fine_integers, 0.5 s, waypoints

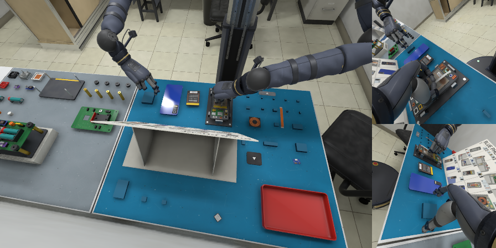R 353 -331 63, 0 1 -100, 29 96 1, 94, tips 15 -8 124, 24 101 126, 6 102 125, -10 40 66, -21 39 60. L 321 -2 33, -12 2 -99, 14 99 0, 0, tips 17 -38 106, 19 -53 107, 7 -44 66, -10 -41 59, -22 -41 53. Base. Camera 804 9 649, -46 -18 -87, -27 96 -5
35328,-33115,6266,-4682,-31061,-108,9447,1460,-812,12422,2379,10099,12557,606,10169,12546,-982,4048,6604,-2150,3869,5967,32056,-165,3325,-2084,-30141,-179,0,1745,-3782,10584,1897,-5306,10750,664,-4441,6581,-999,-4117,5892,-2152,-4098,5309,0,0,0

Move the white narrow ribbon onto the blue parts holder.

35329,-33114,6257,-4684,-31061,-112,9458,1463,-866,12396,2378,10113,12575,605,10172,12548,-984,4054,6616,-2129,3866,5968,32020,-117,4663,-2081,-30140,-177,0,1744,-3882,10584,1898,-5153,10695,666,-4408,6982,-997,-4117,6134,-2069,-3965,5596,3,2,-6
